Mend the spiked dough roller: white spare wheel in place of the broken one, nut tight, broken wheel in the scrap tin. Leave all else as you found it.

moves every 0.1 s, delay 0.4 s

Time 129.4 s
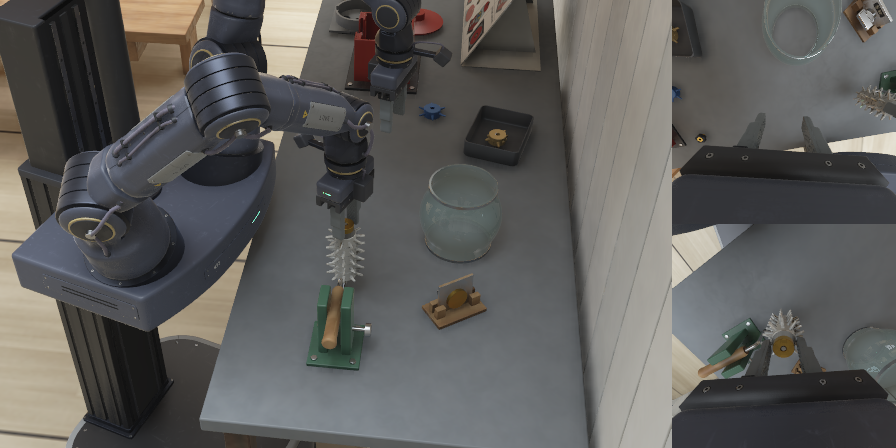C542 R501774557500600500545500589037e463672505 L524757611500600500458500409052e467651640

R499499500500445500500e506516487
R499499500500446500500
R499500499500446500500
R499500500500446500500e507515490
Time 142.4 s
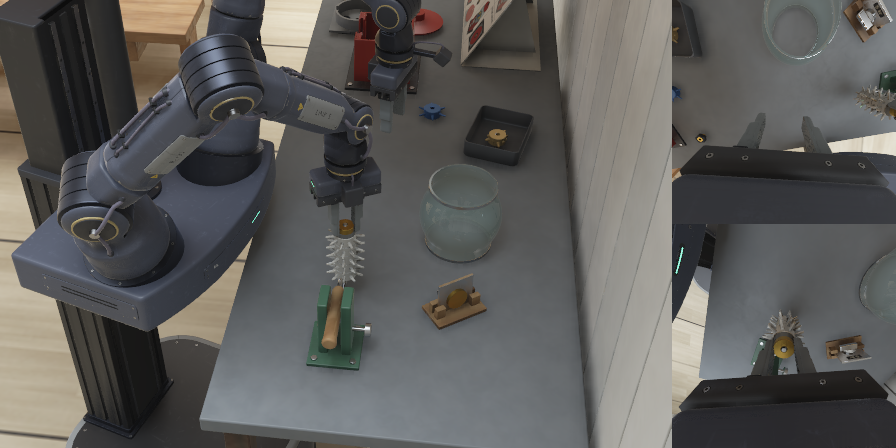C542 R501775557500600500597500523027e460667511 L524757611500600500458500409052e467651640

hold
hold
R499500499500497500510
R499500499500492500500
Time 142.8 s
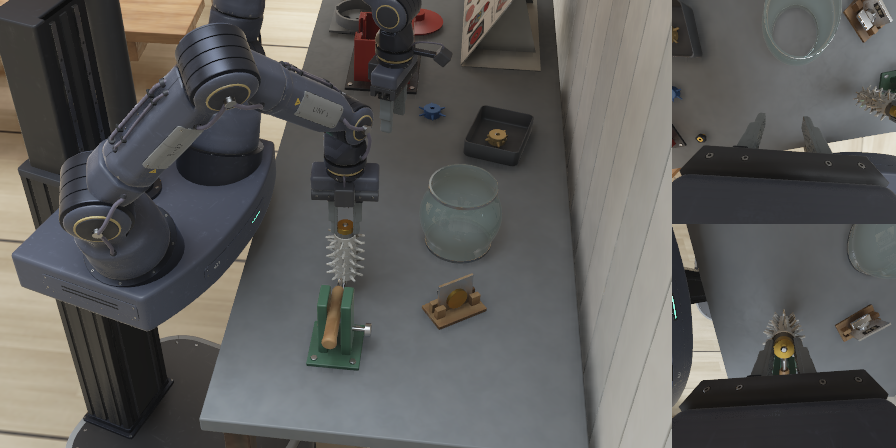C542 R501775557500600500600500494027e459666514 L524757611500600500458500409052e467651640

R499500499500475500500
R499500500500457500500e507509486
R499499500500449499500
R499499500500448499500
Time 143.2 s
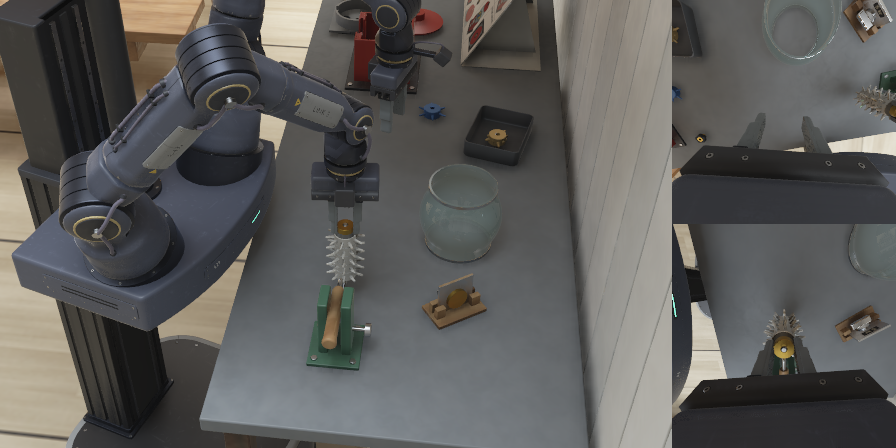C542 R501775557500600500600500499033e459666513 L524757611500600500458500409052e467651640

R499499500500448500500e507512484
R499500500500448500500
R499500500500449500500
R498500500500448500500e507514486
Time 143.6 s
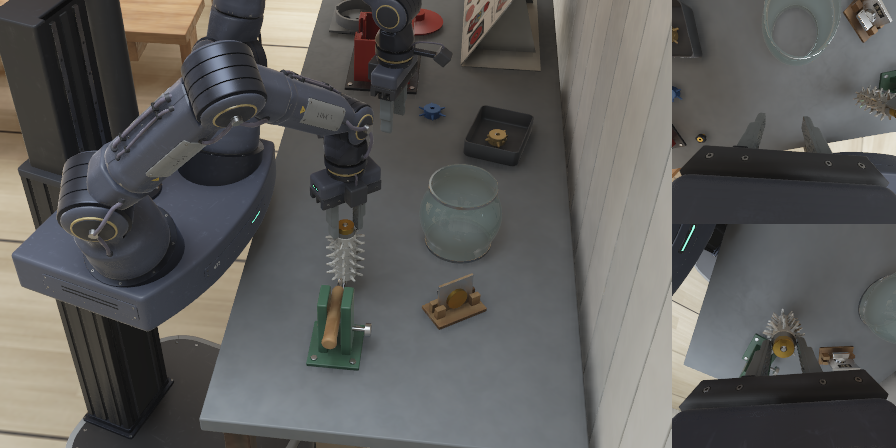C542 R501775557500600500583500556037e461669509 L524757611500600500458500409052e467651640

R499499499500447500500
R499500499500448500500
R499499500500447500500e507514488
R498500500500447500500
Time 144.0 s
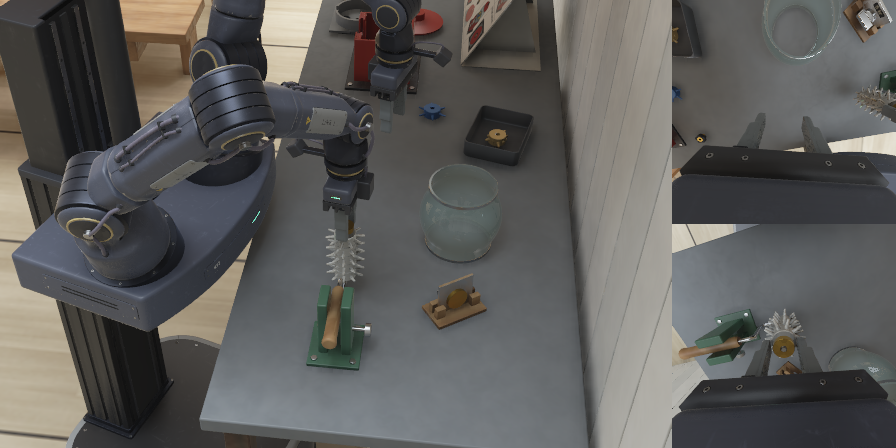C542 R501775557500600500509500600037e465675501 L523757611500600499458500409052e467651640

R499500500500447500500
R499500500500447500500e506515489
R499499500500448499500
R499499500500448499500e505515490
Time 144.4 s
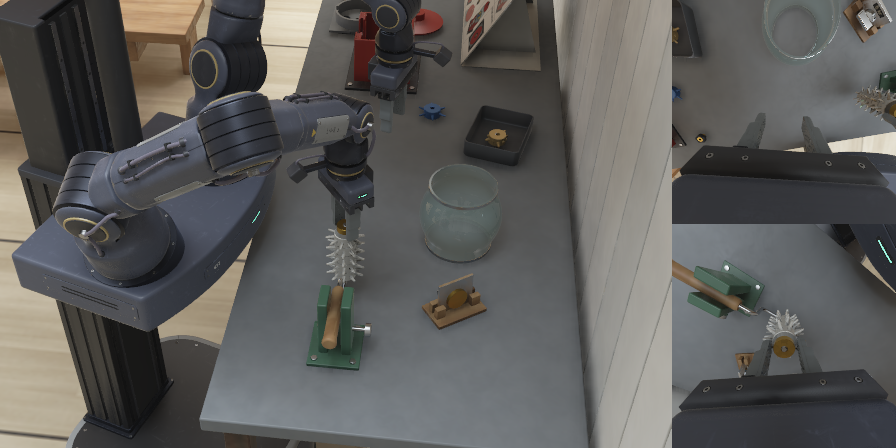C542 R501775557500600500436500577037e467681495 L524757611500600499458500409052e467651640

R499499500500447500500
R499500500500448500500
R499500500500447500500e505515492
R499500500500447500500
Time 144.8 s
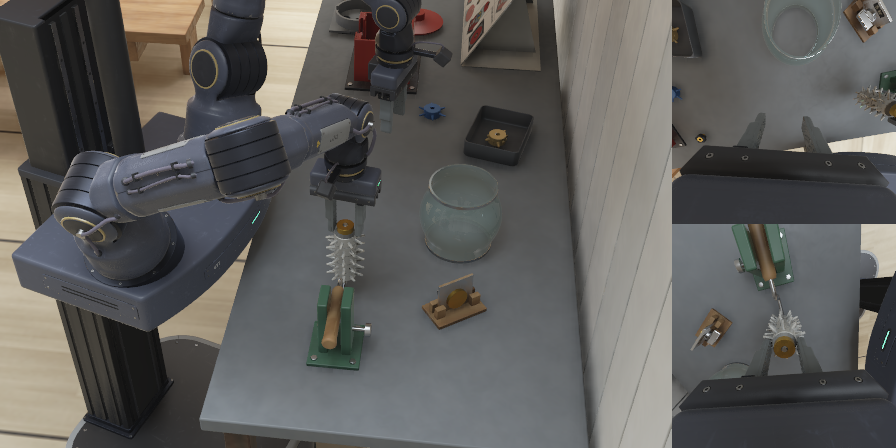C542 R501775557500600500400500509037e469687491 L523757611500600500458500409052e467651640

R499500499500448500500
R499499499500447499500e504515493
R498499500500447499500
R498500500500447500500
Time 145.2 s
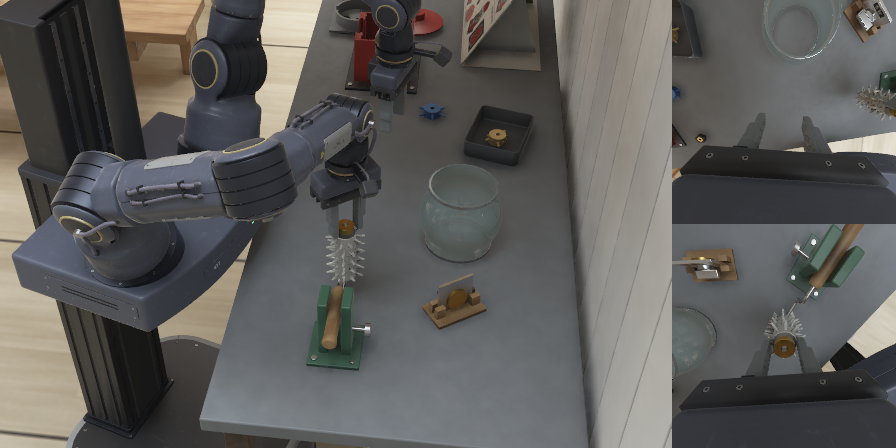C542 R501775557500600500417500444037e471692489 L523757611500600500458500409052e467651640

R499500500500448500500e504514496
R499499500500452500500
R499500500500468500500
hold
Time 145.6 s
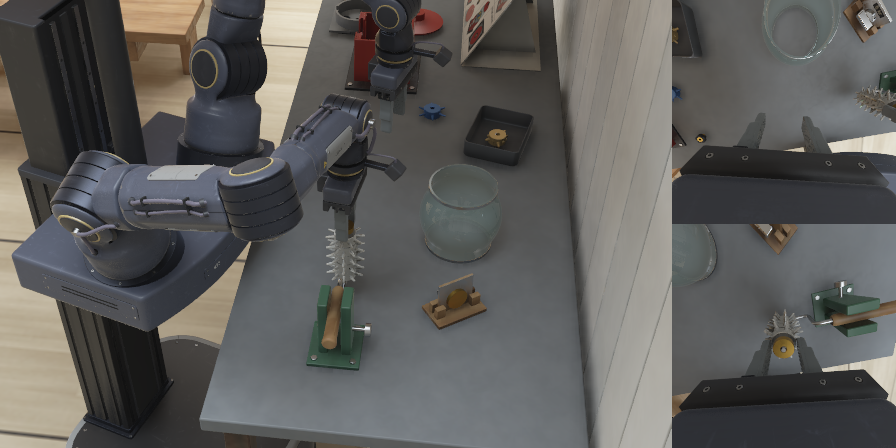C542 R501775557500600500492500400037e473699486 L524757611500600500458500409052e467651640

hold
hold
R499499500500502500477
R499499500500504500500
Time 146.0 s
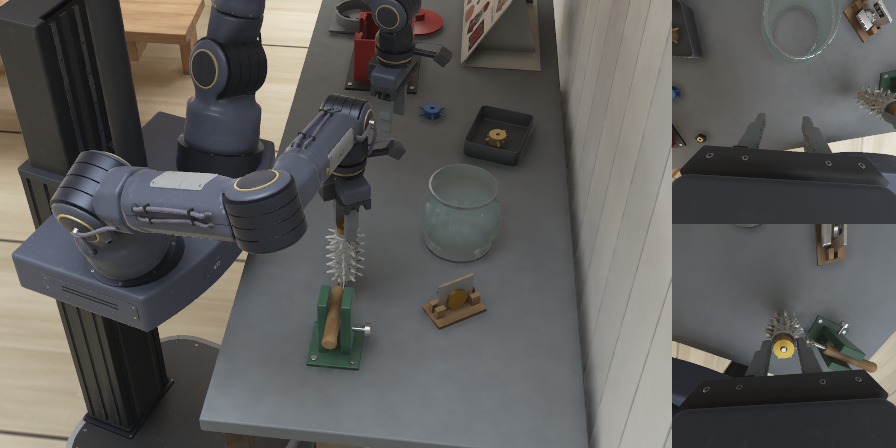C542 R501775557500600500538500407037e474702485 L524757611500600500458500409052e467650640

R499499500500506500500
R499499499500511500500
R499500499500526500500e499498500
R499500499500541500500
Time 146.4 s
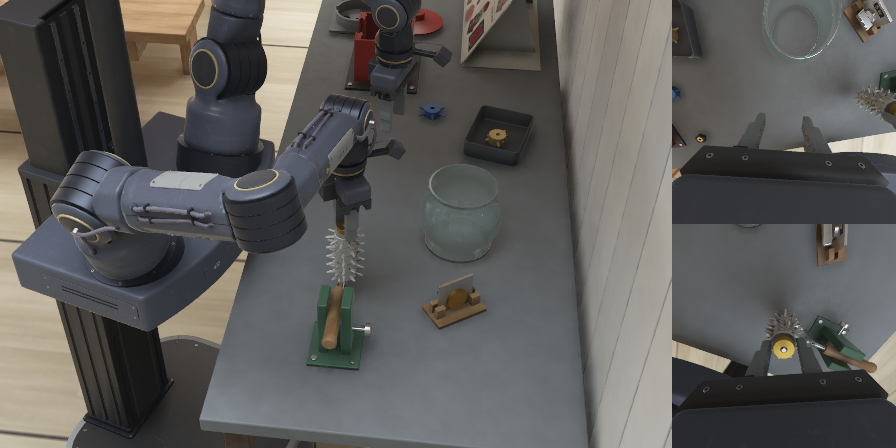C542 R501775557500600500536500407037e474702485 L523757611500600500458500409052e467650640

R499500499500548500500
R499500500500550500500e497488504
R499500500500550500500
R499500500500549500500e497489505
